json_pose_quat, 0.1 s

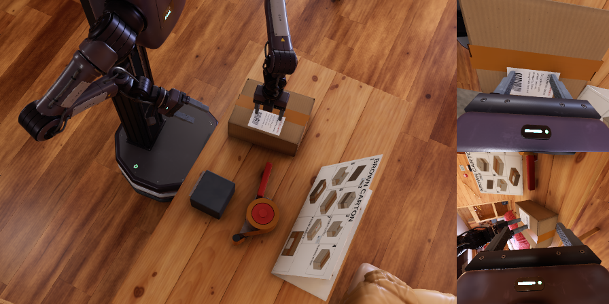R 270 -166 180, 85 18 -50, -49 -10 -87, 99. L 481 -40 121, 1 -5 -100, 100 7 1, 73. Base. Camera 665 -877 1624, -16 39 -91, 93 38 0
{"right": {"position": [0.270, -0.166, 0.180], "rotation": [0.388, -0.672, 0.547, -0.315], "gripper": 0.099}, "left": {"position": [0.481, -0.040, 0.121], "rotation": [0.021, 0.682, 0.731, -0.015], "gripper": 0.073}, "base": [0.000, 0.000, 0.000]}

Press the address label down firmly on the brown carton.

{"left": {"position": [0.480, -0.044, 0.125]}}
